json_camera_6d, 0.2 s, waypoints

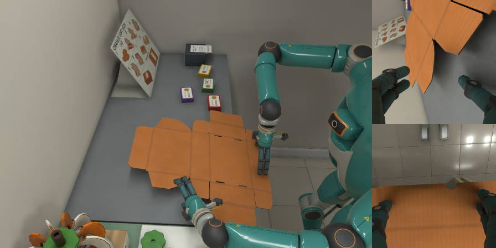R 290 129 1229, 0 75 66, -4 66 -75, 126, tips 0 -75 145, 12 74 147, -12 74 146. L -12 227 1018, -37 -24 89, 16 93 32, 75, tips 0 46 146, 12 -45 147, -12 -46 147. Base. Camera 920, 0 -74 -67
{"right": {"position": [0.290, 0.129, 1.229], "rotation": [0.999, 0.028, -0.028, -0.039, 0.663, -0.747], "gripper": 0.126, "thumb": [0.000, -0.075, 0.145], "index": [0.012, 0.074, 0.147], "middle": [-0.012, 0.074, 0.146]}, "left": {"position": [-0.012, 0.227, 1.018], "rotation": [0.913, -0.266, 0.310, 0.162, 0.933, 0.321], "gripper": 0.075, "thumb": [0.000, 0.046, 0.146], "index": [0.012, -0.045, 0.147], "middle": [-0.012, -0.046, 0.147]}, "base": [0.000, 0.000, 0.000]}

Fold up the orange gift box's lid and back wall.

{"right": {"position": [0.290, 0.129, 1.230], "rotation": [0.999, 0.027, -0.028, -0.039, 0.664, -0.747], "gripper": 0.126, "thumb": [0.000, -0.075, 0.146], "index": [0.012, 0.074, 0.147], "middle": [-0.012, 0.074, 0.147]}, "left": {"position": [-0.021, 0.208, 1.039], "rotation": [0.909, -0.285, 0.303, 0.141, 0.896, 0.421], "gripper": 0.075, "thumb": [0.000, 0.046, 0.146], "index": [0.012, -0.045, 0.147], "middle": [-0.012, -0.046, 0.147]}, "base": [0.000, 0.000, 0.000]}
